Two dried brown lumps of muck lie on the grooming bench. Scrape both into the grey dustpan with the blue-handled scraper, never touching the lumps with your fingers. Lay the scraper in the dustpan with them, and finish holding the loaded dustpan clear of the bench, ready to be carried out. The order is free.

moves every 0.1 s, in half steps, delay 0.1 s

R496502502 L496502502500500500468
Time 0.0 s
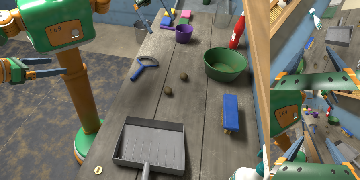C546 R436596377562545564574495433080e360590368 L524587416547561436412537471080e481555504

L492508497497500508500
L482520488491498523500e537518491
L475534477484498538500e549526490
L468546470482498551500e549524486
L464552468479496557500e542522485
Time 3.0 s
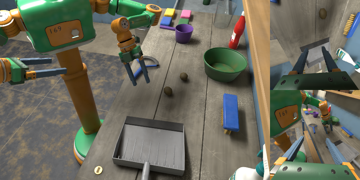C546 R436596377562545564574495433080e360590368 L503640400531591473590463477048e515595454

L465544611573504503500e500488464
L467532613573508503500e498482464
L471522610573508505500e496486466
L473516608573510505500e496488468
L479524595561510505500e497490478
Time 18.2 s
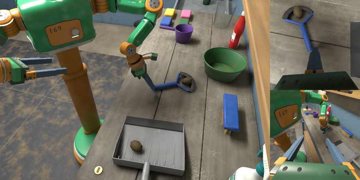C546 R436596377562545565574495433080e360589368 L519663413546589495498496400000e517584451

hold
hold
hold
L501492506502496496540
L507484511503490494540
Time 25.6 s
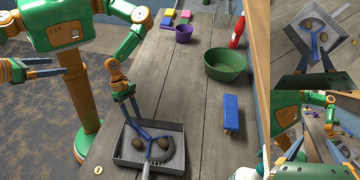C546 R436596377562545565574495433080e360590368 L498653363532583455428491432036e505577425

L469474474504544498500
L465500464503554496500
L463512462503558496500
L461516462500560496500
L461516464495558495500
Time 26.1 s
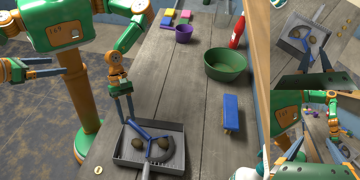C546 R436596377562545565574495433080e360590368 L490650355513585449405496469030e504576424

L462516468493556495500
L464514472493552495500
L471510477493540495500
L480508486494528497500
L485506496496514498500
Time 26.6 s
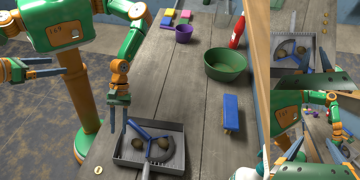C546 R436596377562545564574495433080e360590368 L482653346492582444401500514030e502578421

hold
hold
L495500505500500500500
hold
L493506495
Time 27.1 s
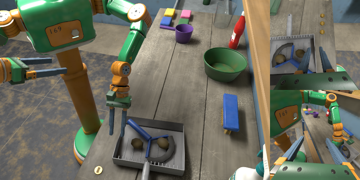C546 R436596377562545565574495433080e360590368 L481653345490582443402500518030e502579421

L491516479502500500500
L490524471
L491530477
L495536491
L496538500
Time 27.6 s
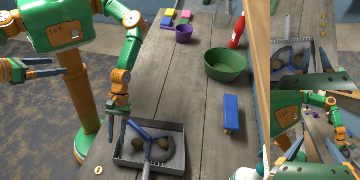C546 R436596377562545565574495433080e360590368 L481659339489582444402500518030e496586416

L495538505
L493536507
L495526507
hold
hold
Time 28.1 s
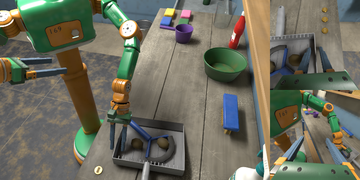C546 R436596377562545565574495433080e360590368 L481668338489582444402500518030e493592415

hold
L493498507500500500470
hold
hold
hold
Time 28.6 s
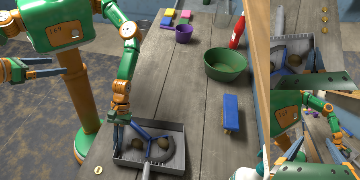C546 R436596377562545565574495433080e360590368 L481668338489582444402500519003e493592415

hold
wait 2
L493500509
L493500511
Le500498500
hold
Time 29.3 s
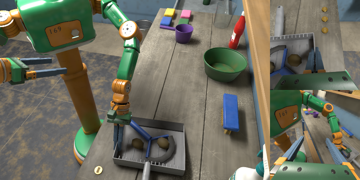C546 R436596377562545565574495433080e360589368 L481668339489582444402500519003e493591415

hold
hold
L493484509502498500500
L493468509
L493454507504500500500
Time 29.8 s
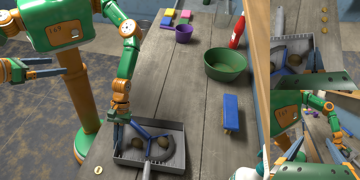C546 R436596377562545565574495433080e360589368 L481665339489583445402499517003e494588415

L493442507504502498500
L493432507503502496500
L495428505503502496500
L497426504503502496500
L495428505504502498500
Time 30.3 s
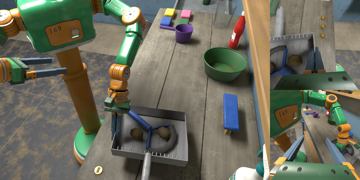C546 R436596377562545565574495433080e360589368 L481647339490585448402498518003e497577417

L495432505504502498500
L496438502e498472502
L494450503502500496500
L495466505502500496500
L497482504
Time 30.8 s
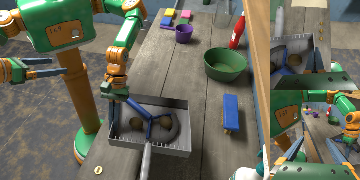C546 R436596377562545565574495433080e360589368 L480633340490587451402498517003e497569418

hold
hold
hold
hold
hold
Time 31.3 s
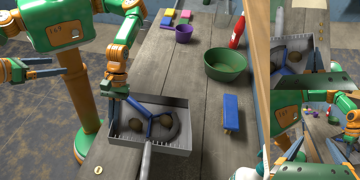C546 R436596377562545565574495433080e360589368 L481633339489586451402498518003e497569418

hold
L496500502
hold
hold
hold
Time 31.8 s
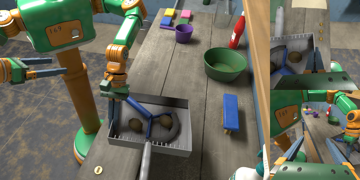C546 R436596377562545565574495433080e360589368 L481633339489586451402498518003e497570418

hold
hold
hold
hold
hold
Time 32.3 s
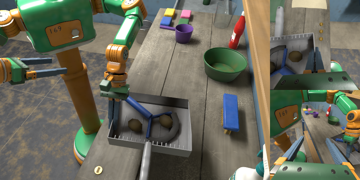C546 R436596377562545565574495433080e360589368 L481633339489586451402498518003e497570418

hold
hold
hold
hold
hold
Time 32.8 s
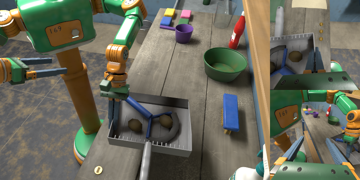C546 R436596377562545565574495433080e360589368 L481633339489586451402498518003e497570418

hold
hold
hold
hold
hold
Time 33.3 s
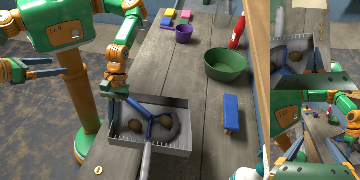C546 R436596377562545565574495433080e360589368 L481633339489586451402498518003e497570418

done
